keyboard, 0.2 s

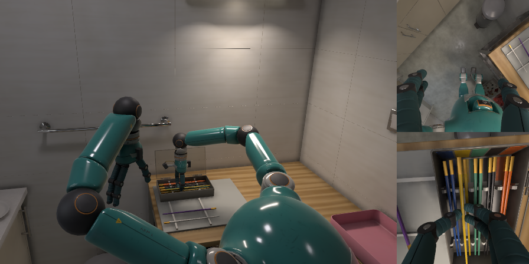R -66 750 1336, 1 100 0, -24 0 97, 2, tips 0 -10 145, 12 9 147, -12 10 146. L -184 467 820, 0 100 0, 50 0 87, 126, tips 0 75 145, 12 -74 147, -12 -74 147. Base. Camera 806, 1 33 94, 100 -2 0

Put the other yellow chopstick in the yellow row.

R> f6 x2
